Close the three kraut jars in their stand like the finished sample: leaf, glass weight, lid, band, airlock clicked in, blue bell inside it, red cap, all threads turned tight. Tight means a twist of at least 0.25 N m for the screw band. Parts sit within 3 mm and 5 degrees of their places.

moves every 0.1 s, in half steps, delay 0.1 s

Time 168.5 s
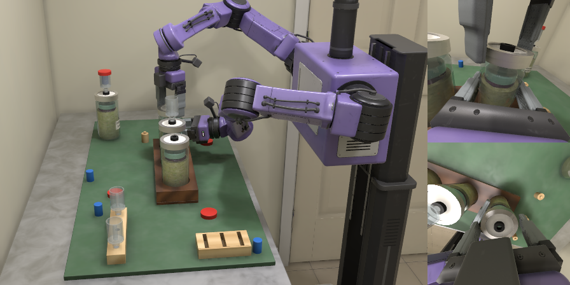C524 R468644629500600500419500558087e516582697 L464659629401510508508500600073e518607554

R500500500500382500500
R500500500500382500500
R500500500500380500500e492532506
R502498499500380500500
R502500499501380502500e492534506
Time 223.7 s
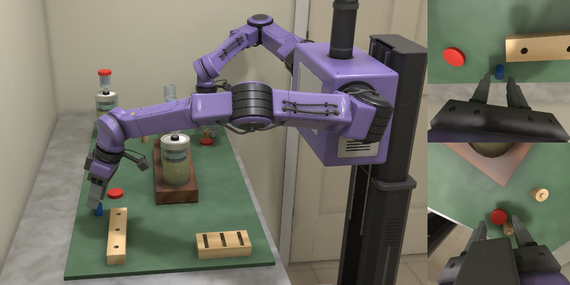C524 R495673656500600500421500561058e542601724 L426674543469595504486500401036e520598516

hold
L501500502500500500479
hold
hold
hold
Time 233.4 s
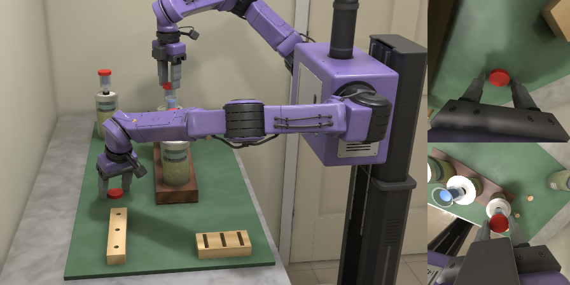C524 R468624629500600500426500568041e522569693 L433680569482595525420501440058e517608521

L500500500500500500478
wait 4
L500498500500500500493
L500498500500500500504
hold
L500500500
hold
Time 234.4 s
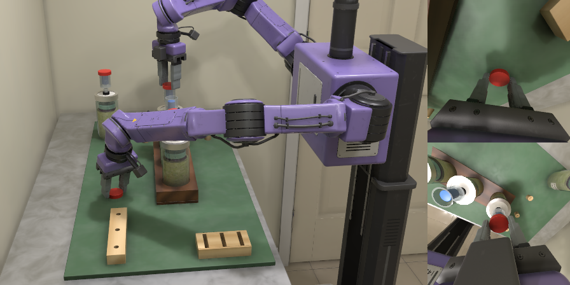C524 R468624629500600500426500568041e522569693 L433680569482595525420501440041e517608521

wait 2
R500500500500500500515 L503478501
L503454501
L507416506
R502498499 L514394511500500500500e510448484
R502484499 L522378519
R503468503 L531378525
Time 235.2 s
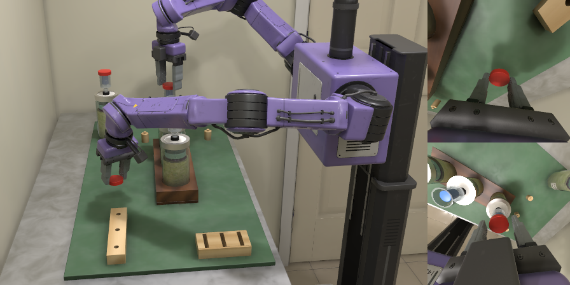C524 R468623629500600500426500568056e522569693 L435662571481595525420500439041e519598518

R512458512 L539380533
R528460527 L546384538
R551468549 L552390546e522440501
R571476568 L557394551e523444503
R581484579 L563400555e525444506
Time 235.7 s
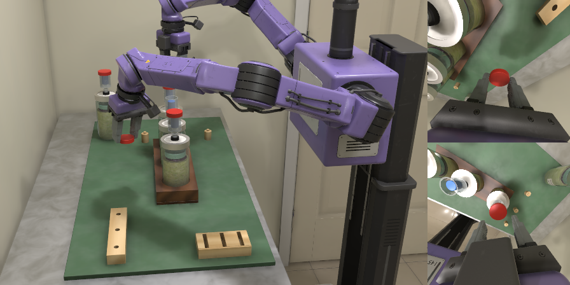C524 R476615636499600500426499568056e531568700 L446636580481595525421500439041e524583517

R583490580 L566404558e527442510
R570496567e555538567 L572414561e526444514
R553498548e536538549 L576422564e527448516
R528500527e516526526 L576440564e526454519
L569460558e521464517
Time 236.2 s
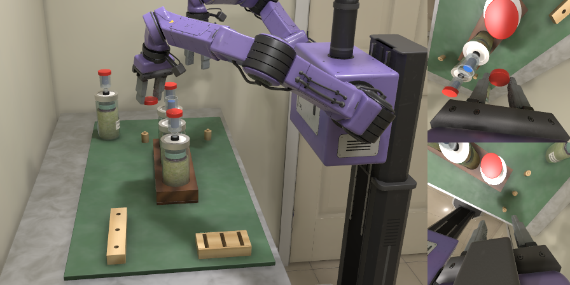C524 R490614650499600500426500568056e542575715 L462616595481595525421500439041e530570520

L554488546
L537508532
L518516516
L508510507
L501504502
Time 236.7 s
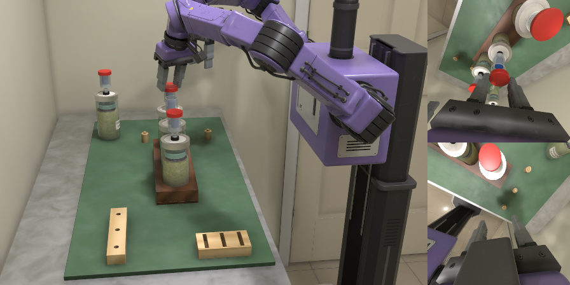C524 R490614651500600500426500568056e542575715 L470616601481595525420500439041e532567522

hold
hold
hold
L502506499
L504514498
L504522498
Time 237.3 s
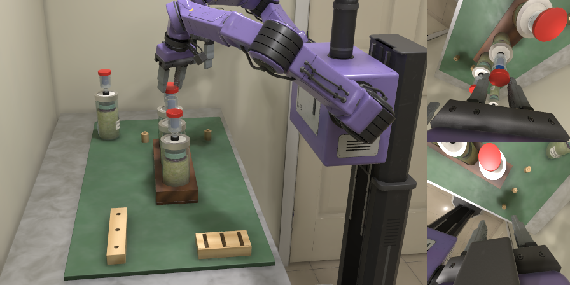C524 R490614651500600500426500568056e542575715 L470617602481595525420500439041e532567522

L502524499
L500522500
L500518500
L500516500
L500512500
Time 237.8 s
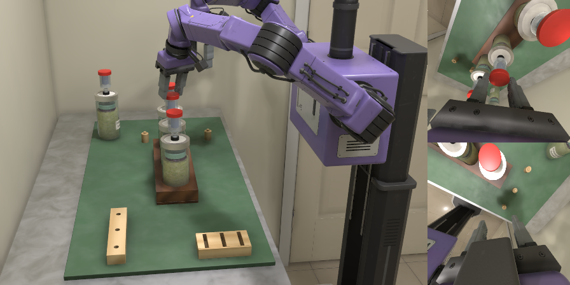C524 R490614651500600500426500568056e542575715 L471622602481595525420500439041e532568521

L500508500
hold
hold
L500500500500500500515
hold
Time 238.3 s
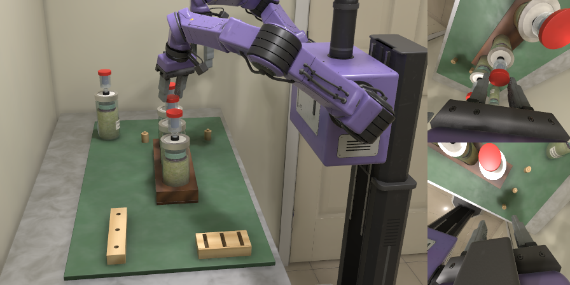C524 R490614651500600500426500568056e542575715 L471623602481595525420500439047e531569521

hold
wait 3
L502498499
L502484499
L503470497
L509462487497500499500e510492493
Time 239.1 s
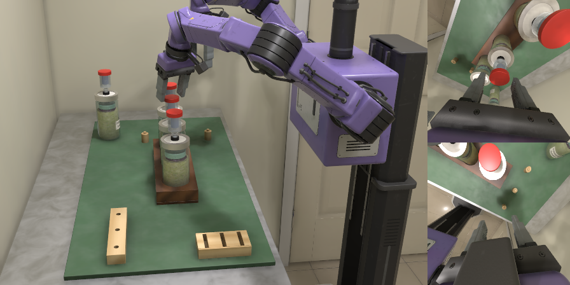C524 R490614651500600500426500568056e542575715 L471621601481595525420500439056e532568521

R502500499 L521464470497500497500
L539472442490500493500
L554480418487500491500
L567488401483500488500e545480435
L573492396483500486500e548486432
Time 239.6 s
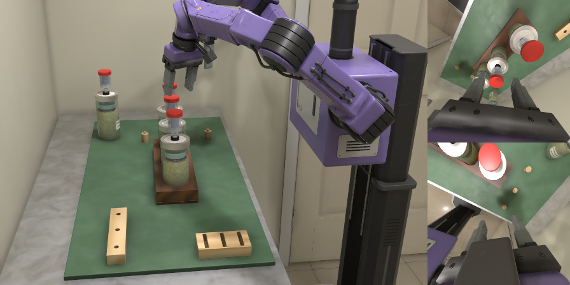C524 R490614650500600500426500568056e542575715 L480615588486597518420500439056e539564512

L575494395482500484500e549488435
L574496393480500485500e554490440
L572498394480500485500e557494443
L572500398483500486500e558498445
L558500416486500489500e549502453
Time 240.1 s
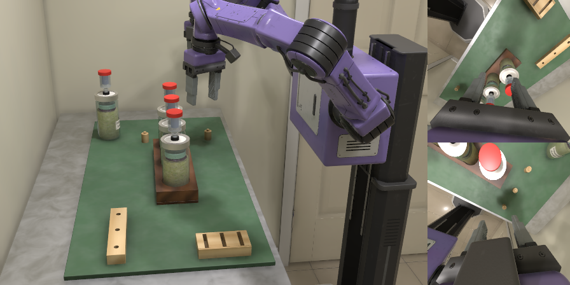C524 R490614650500600500426500568056e542575715 L498614562497600504420500439056e552562497

L544500438490500492500
L523502465
hold
hold
hold
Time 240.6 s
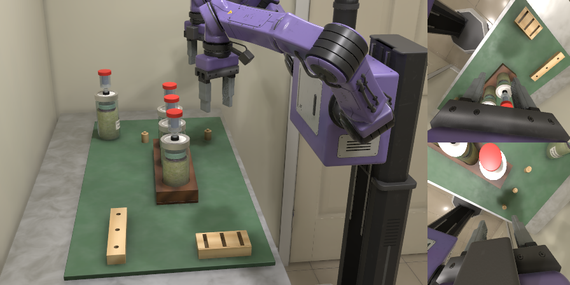C524 R490614650500600500426500568056e542575715 L502614556500600500420500439056e557563492

hold
hold
hold
hold
hold
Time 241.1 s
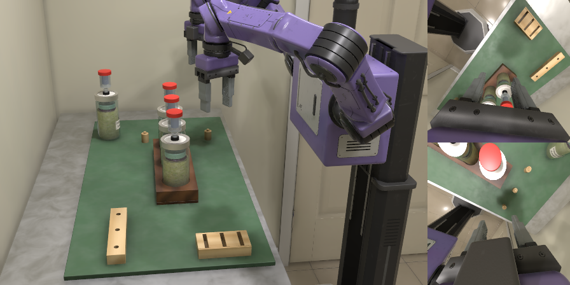C524 R490614650500600500426500568056e542575715 L502614556500600500420500439056e557563492

hold
hold
hold
